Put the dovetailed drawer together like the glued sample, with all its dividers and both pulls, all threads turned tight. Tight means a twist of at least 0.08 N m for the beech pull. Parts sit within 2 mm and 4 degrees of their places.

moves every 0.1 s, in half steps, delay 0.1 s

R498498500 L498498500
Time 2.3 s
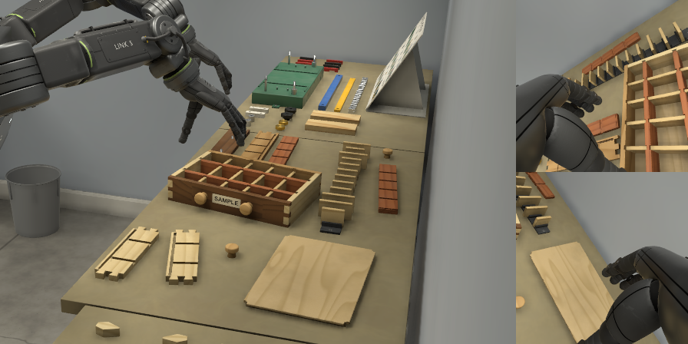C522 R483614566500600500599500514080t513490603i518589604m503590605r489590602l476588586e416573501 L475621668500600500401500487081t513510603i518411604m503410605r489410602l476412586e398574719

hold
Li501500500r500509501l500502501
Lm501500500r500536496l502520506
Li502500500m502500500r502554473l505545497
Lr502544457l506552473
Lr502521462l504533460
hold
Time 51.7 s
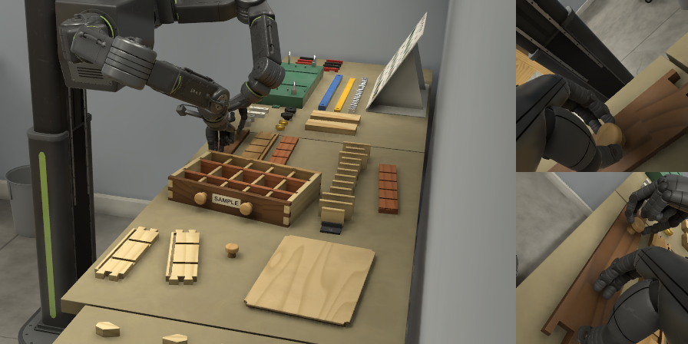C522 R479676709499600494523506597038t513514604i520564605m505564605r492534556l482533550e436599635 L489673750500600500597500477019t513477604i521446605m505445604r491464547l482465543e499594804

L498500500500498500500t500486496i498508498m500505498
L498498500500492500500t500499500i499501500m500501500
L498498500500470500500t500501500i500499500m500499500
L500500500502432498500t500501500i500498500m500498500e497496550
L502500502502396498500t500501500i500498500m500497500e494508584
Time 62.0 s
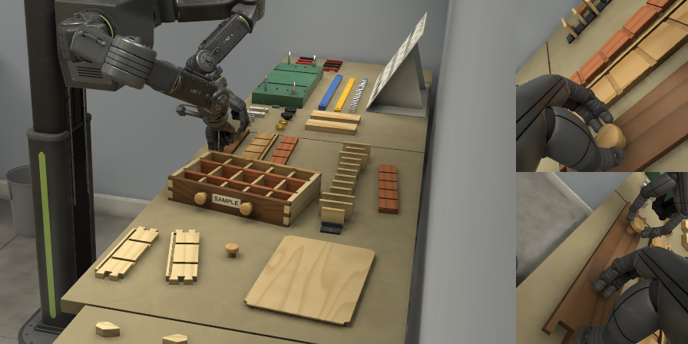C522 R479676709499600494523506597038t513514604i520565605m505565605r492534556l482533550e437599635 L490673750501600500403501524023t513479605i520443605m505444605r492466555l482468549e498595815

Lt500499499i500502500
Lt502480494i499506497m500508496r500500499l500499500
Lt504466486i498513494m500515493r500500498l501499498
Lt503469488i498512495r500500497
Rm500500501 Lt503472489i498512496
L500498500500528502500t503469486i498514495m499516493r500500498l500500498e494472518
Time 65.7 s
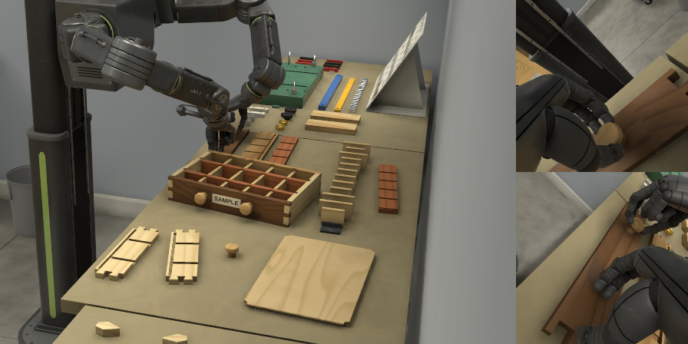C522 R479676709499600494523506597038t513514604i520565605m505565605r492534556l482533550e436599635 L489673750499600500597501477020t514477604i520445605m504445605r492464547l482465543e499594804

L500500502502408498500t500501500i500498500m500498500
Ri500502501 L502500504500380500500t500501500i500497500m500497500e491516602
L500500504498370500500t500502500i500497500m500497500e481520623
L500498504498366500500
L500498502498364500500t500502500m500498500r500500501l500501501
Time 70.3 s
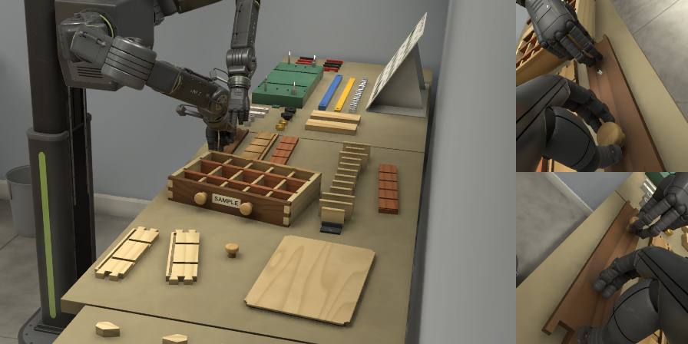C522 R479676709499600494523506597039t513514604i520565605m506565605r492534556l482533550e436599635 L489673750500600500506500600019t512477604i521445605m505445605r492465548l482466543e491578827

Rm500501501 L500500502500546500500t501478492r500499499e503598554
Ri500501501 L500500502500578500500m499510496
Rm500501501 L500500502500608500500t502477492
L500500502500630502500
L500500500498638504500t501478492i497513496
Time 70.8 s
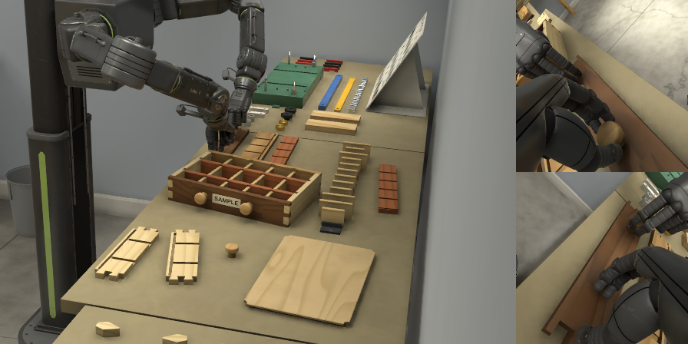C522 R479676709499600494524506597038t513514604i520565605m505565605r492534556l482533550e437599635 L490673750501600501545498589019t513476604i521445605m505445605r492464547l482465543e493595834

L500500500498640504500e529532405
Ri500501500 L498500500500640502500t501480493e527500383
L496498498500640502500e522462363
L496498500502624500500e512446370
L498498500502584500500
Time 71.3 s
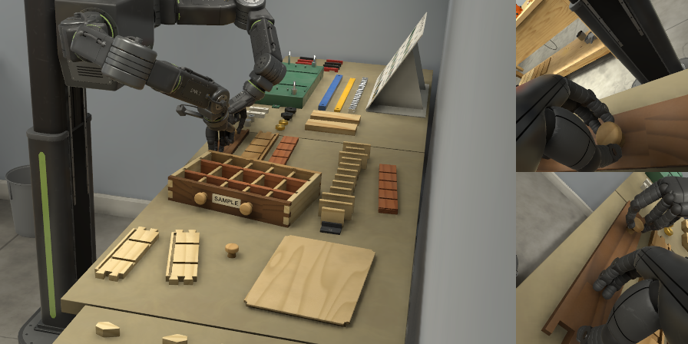C522 R479676709499600494523506597038t513514604i520565605m505565605r492534556l482533550e437599635 L489673750500600500599500513019t512476604i520445605m504445605r492464547l482465543e498601816

Le501474448
Li498511497m501509497
L500498502500504500500
Ri499501501m499501501 Lt501480493
Lt501481494m500509497
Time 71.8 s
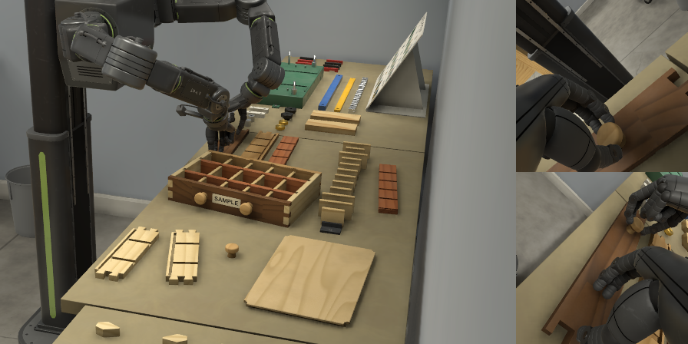C522 R479676709499600494523506597038t513514604i520565605m505565605r492534556l482533550e437599635 L489673750500600500597500477019t512477604i520445605m505445605r492464547l482465543e499595804

Lt501484495i498509497m500507497
Ri500500501m500501501 L498500502500496500500t501493498i499504499m500503499
L498500502500486500500t501500500i500499500m500499500
L500500502500454500500t500501500e499498532
L502500502500416498500t500501500i500498500m500498500
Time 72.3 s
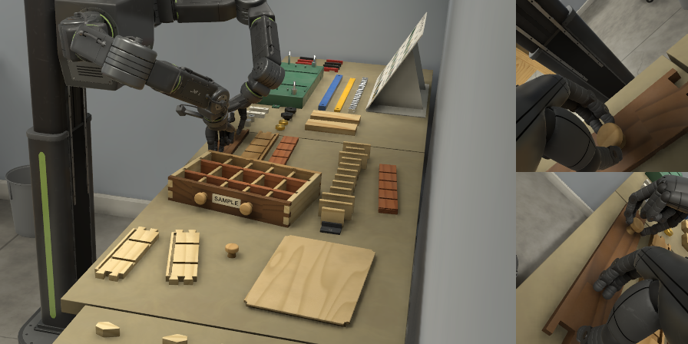C522 R479676709499600494523506597038t513514604i520565606m505565605r492534556l482533550e437599635 L489673750500600500598500479021t512478604i520445605m505445605r492464547l482465543e499595805

L502500502500386498500t501501500i500497500m500498500e491510596
L502500502500370500500t501503500i500496500m500496500
L500498502498364500500m500497500e475512619
L500498502498364500500
L498498502498366500500r500500501l500502502e468480589
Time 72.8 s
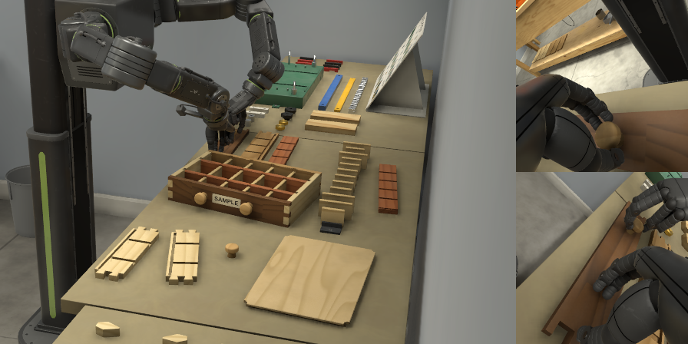C522 R479676709499600494523506597038t513514604i520564606m505564605r492534556l482533550e436599635 L490674750501600501587498550029t512481605i520440606m505440605r492464547l482465543e496595822

L498498500498370500500r500503503l501502502e474454557
L498498498496388500500m500501500l501502502
Ri501501500m501502500 L496496496494412502500r500502502l500500501e489408474
L492496498494432504500i499502500r500500501l500500501
Ri501502500 L490496498496444504500
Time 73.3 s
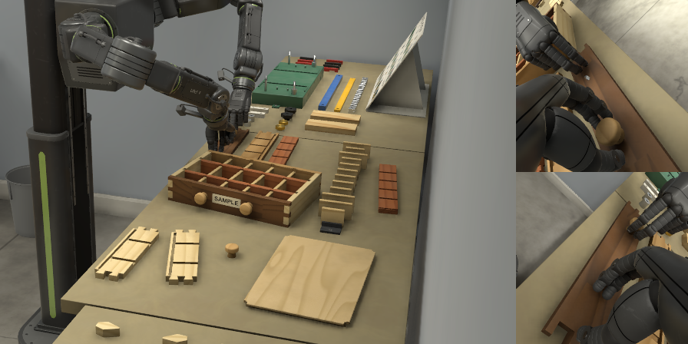C522 R479676709499600494523506597038t513514604i520564606m505564605r492534556l482533550e436599635 L490674751502600502519498598030t512482605i520439606m505440606r492467550l482467545e492585831

L494496498498446502500i500501500r500499501l500500501
Rm500501501 L500498500500432500500r500500502l501500501
Ri500500501 L504500500500406498500l501500501e491612548
L504498500500382496500r500500502l501500501
L506496498498366496500l500500501e515582476
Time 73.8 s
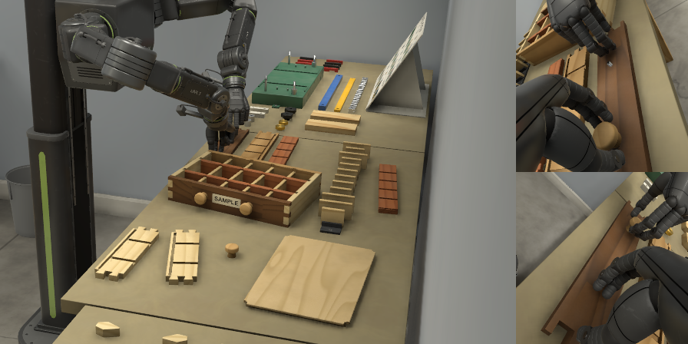C522 R479676709499600494524506597038t513514604i520564605m506564605r492534556l482533550e436599635 L488674751499600502475498597030t512482605i520440606m505439606r492466552l482467546e490596839

Ri500501501m499502501 L506494496496364496500m500501499l500500501e530552431
L502496494496368498500m500501499r500500501l500500501e545494381
L502498494498386496500r500500501l500500501e546420345
Ri500502500m500502501 L502498498500424496500t500499500r500500502l500500501e531408371
Ll500500501
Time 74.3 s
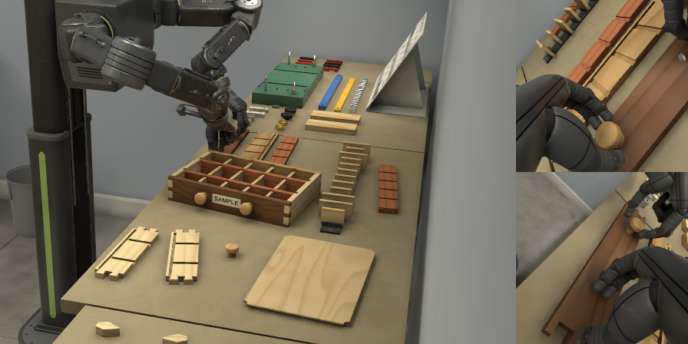C522 R479676709499600494524506597038t513514604i520564605m505564605r492534556l482533550e436599635 L489673750498600499408498540030t512482605i520440606m505440605r492466553l482467548e496603825

Ll500500501
L502500504r500500501l500500501
hold
L500500500502500500500t500498500i500503500m500501501
Lt500495500i500506500m500504501
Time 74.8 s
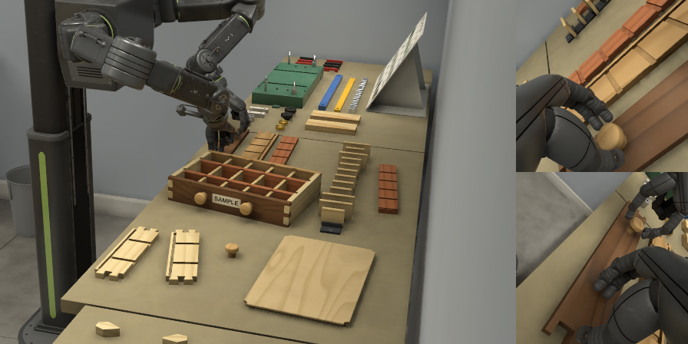C522 R479676709499600494523506597038t513514604i520565605m505565605r492534556l482533550e436599635 L489673750500600499403500524029t513481605i520440606m505440605r492466555l482467549e498594815

Lt500495500i500506500m500505500
Ri499501501 Lt500499500m500506500
Lt501487497i499506498m500505498r500500499
Lt503473490i498513495m499511495r500500498l501499498
Rm501501501 L500500500500502500500t503471489i498513495m499511494
L500500500500534500500t502477492i498512496m500509496r500500498e495472522
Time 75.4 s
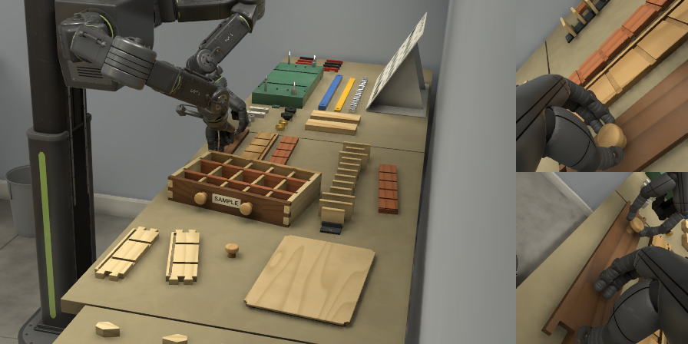C522 R479676709499600494523506597038t513514604i520565605m505565605r492534556l482533550e436599635 L489673750500600500403500524020t513478605i520446605m505446605r492466554l482467549e498594815

Ri500501501 L498500500502576500500t502479493i498511497r500500498l500500498
L498500502502612500500t502477492r500500498e473488601
L496500504502632502500i498512496r500500498l500500498e463516627
L498500504500638502500t503476492m499510496r500500498l500499498e463518615
L498500504498638502500t503479493r500500498e472492569
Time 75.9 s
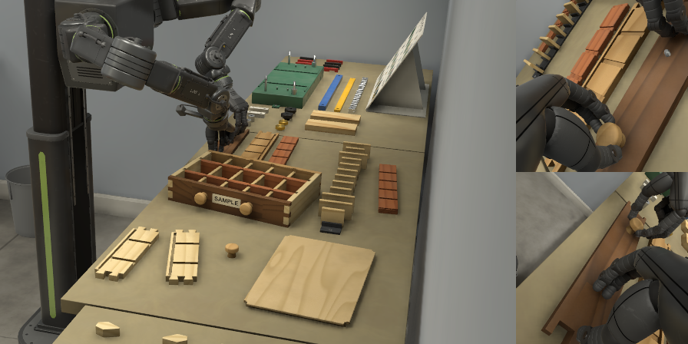C522 R479676709499600494523506597038t513514604i520564606m506565606r492534556l482533550e436599635 L489673750499600502427498568019t512477604i521445605m505445605r492466551l482467546e494591827

L500500502496614500500t503481493r500500498l500499498e485468524
L500498500494580500500t502483494m500510496r500499498
Ri499501500 L500500498494554500500i498513496
L502500500498540500500t502482494l500499499
L502500502500536500500t503480493r499499499e502430436
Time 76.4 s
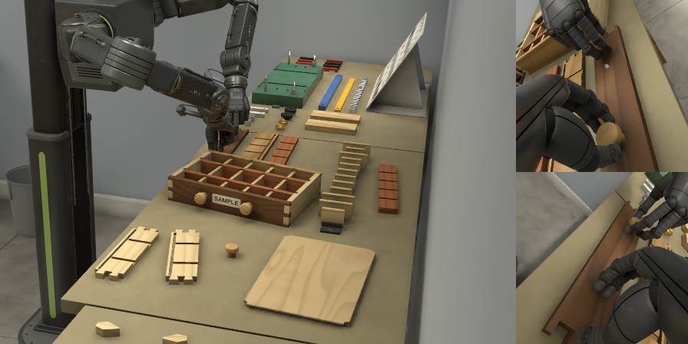C522 R479676709499600494523506597038t513514604i520564606m506565606r492534556l482533550e436599635 L489673750500600501492499600019t512476604i521445605m505445605r492465548l482465544e491586833

L504500500500534500500t503481494m500509497e503476472
L504500500500534500500m500510497
L502500500500538500500t503479493i497513496r500499499
L502500502502564500500t502479493
Ri500501500 L500500502502596502500t501480493e511604522
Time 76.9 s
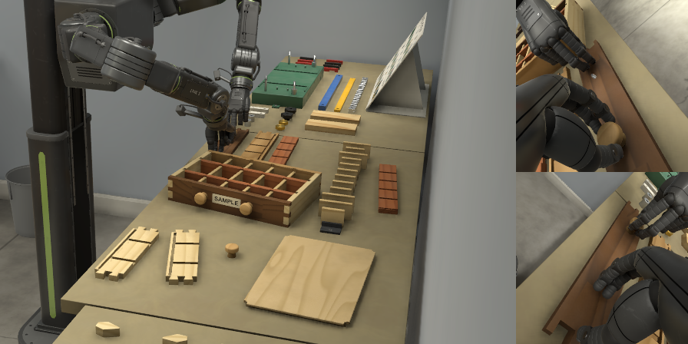C522 R479676709499600494523506597038t513514604i520565605m505565605r492534556l482533550e436599635 L489673750501600501517499598019t513477604i521445605m505445605r491464547l482464543e492583830

L500500502500622502500
Rm500501500 L500500500498636504500t500483494i498512496m500508497e525568447
L500500500498640506500i498513496
L498500500500640504500t500484495e527524397
Ri500500501 L498500500500640504500t500483495e523490379
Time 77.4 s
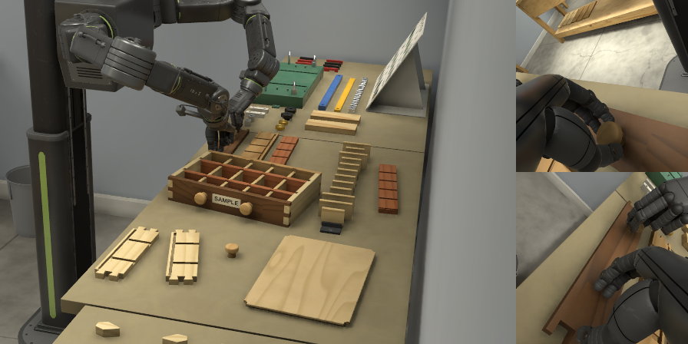C522 R479676709499600494524506597038t513514604i520565605m505565605r492534556l482533550e436599635 L490673750501600501582498557019t513476604i520444606m504445605r491464547l482464543e496600826

L496500500500636502500t500482494e514454366
Rm500500501 L498500500502602502500e505450394
hold
hold
hold
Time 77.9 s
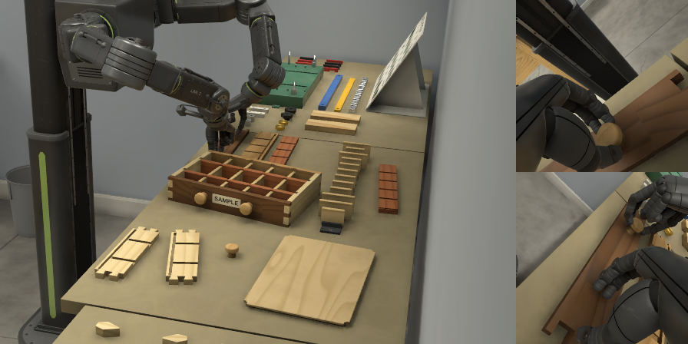C522 R479676709499600494523506597038t513514604i520565605m505565605r492534556l482533550e437599635 L489673750500600500598500480019t512477604i520445606m505445605r491464547l482464543e499595805

Lt501488497i498508498m501505499
hold
L498500500500498500500t501493499i499505499m500503499
L498500500500492500500t500499500i500501500m499501500
L500500502498470500500t500500499i500499500m499499500
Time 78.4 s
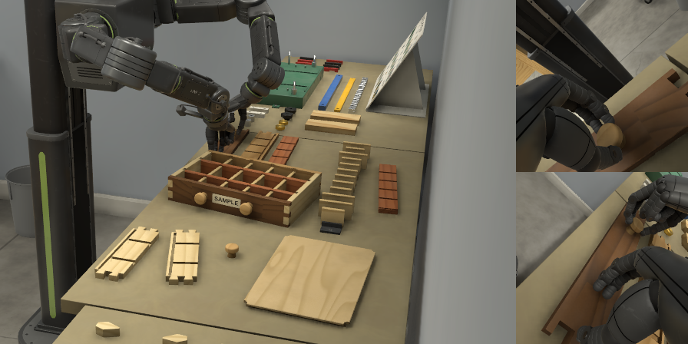C522 R479676709499600494523506597038t513514604i520565605m505565605r492534556l482533550e436599635 L489673750500600501597500477020t512478605i520445606m505445605r491464547l482464543e499594804

L500500502498432500500t500501500i500498500m500498500e497498554
L502500502498396500500t500501500i500498500m500498500e494510586
Rm499501501 L502500502500376500500t500502500i500497500m500497500e487518610
L502498502500366500500t501503500i500497500m500497500
L500498502498364500500
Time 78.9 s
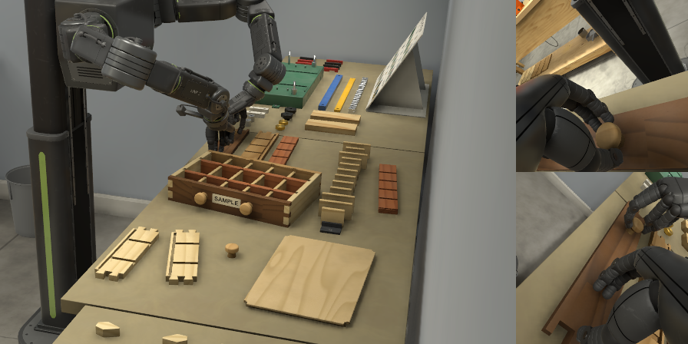C522 R479676709499600494523506597038t513514604i520565605m505565605r492534556l482533550e436599635 L489674750501600501594499534026t511480605i520442606m504442606r491464547l482464543e498595816

Rm500501501 L500498500498364500500t501501500r500500501l500501501
L498498500498368500500l500500502e472468569
L498498498498380500500
L498496496496406500500r500500501l500500501e488416486
L496494498496432502500i500500499r500500501l500500501e491408460
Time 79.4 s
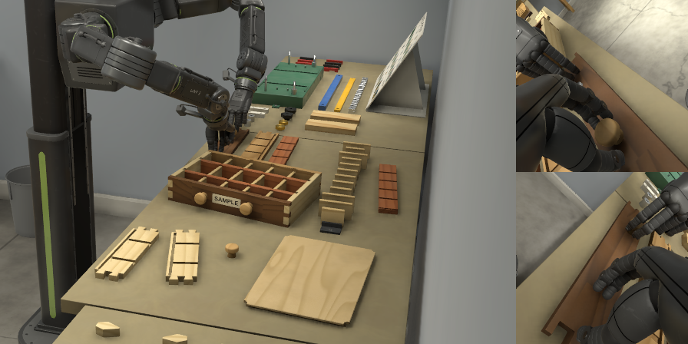C522 R479676709499600494523506597038t513514604i520564605m505564605r492534556l482533550e436599635 L490674751501600502530497595030t512482605i520439606m504440606r491464548l481465544e493590832

L492494498496450502500r500500501
Ri501501501 L492496498498456502500r500500501e495516524
L496498498498456502500r500500502l500500501
L500500500498454500500m501500499r500502503l501502503
L502500500500434498500r500502503
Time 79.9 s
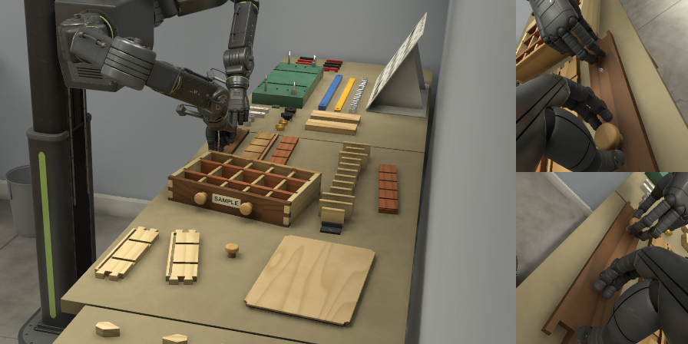C522 R479676709499600494523506597038t513514604i520564606m505564605r492534556l482533550e436599635 L489673750499600501495499600030t512482605i520439605m504440606r492464550l481465546e491584832

Ri500502500 L502500500500404498500r500501502l500501502e495612542
L504498498500378498500r500500502l500500501
L506496498498366496500m500501500l500500501e519578461
L504496496498366496500r500500502e534546421
Re502506502 L500498492498370498500e548466361
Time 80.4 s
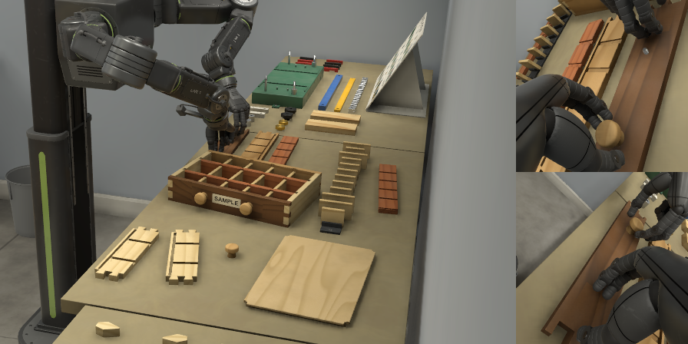C522 R479676709499600494524506597038t513514604i520564605m505564605r492534556l482533550e437599635 L489674751499600502430498572030t512482605i520439605m505440605r492466554l482467549e491604838

L500498496498398496500l501500501e540418353
Rm501502500 L504498500500436494500
L504498504r500500501e508450442
Rm500502501 Ll500501501
Rm500501501
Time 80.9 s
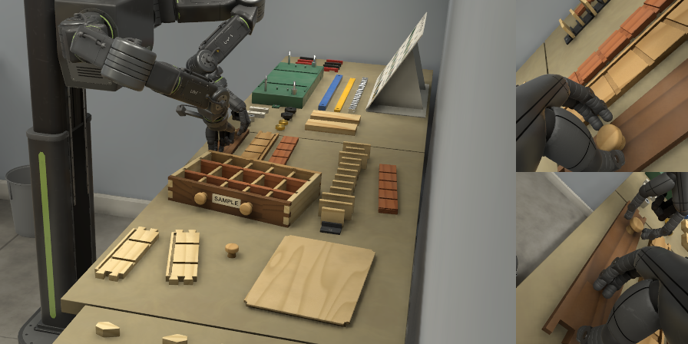C522 R479676709499600494523506597039t513514604i520565605m506565605r492534556l482533550e436600635 L489673750500600499403500524030t512482605i520439605m505440605r492466555l482467550e498596817

hold
hold
Lt501496500i500503500m500503500
Lt501495500i500504500m500504500
Lt500495500i500504500m500504500
Lt500500499i500504500m500504500
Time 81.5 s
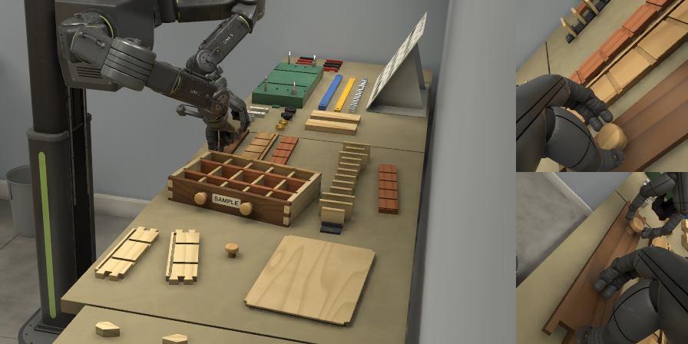C522 R479676709499600494524506597038t513514604i520565605m505565605r492534556l482533550e436600635 L490673750500600500403500524025t513480605i520442605m505442605r492466556l482468550e498595815

Lt500498499i499500500m500499500
Ri500501501 Lt502481494i498507498m500507497r500500499l500499498
Lt504465486i498515495m499514494r500500497l501500498
Lt506458478i498520492m499519491l501500498
L500500500500510500500l501500498e498488502
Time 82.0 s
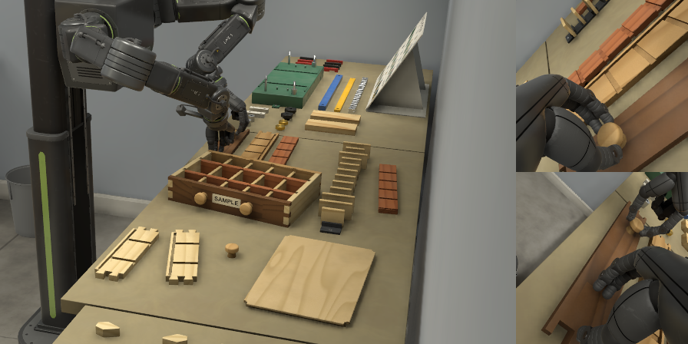C522 R479676709499600494524506597038t513514604i520565605m505565605r492534556l482533550e436600635 L489673750500600500403500524019t513477604i520445605m505446604r492466554l482467549e498595815

L500500500500546502500t505461479i496520492m499519491r500500498l501500498e491466530
L498500500502584502500t505464482i496518493m498517492r500500498e482474569
L498500500502614502500t504468486i497515495m499514494r500500498l500500498e471502611
L498500504500628500500t503473489i498513496m501512495r500500498l500500498e463522627
L498500504498634500500t503477491i497511497m501510496r500500498e463520607
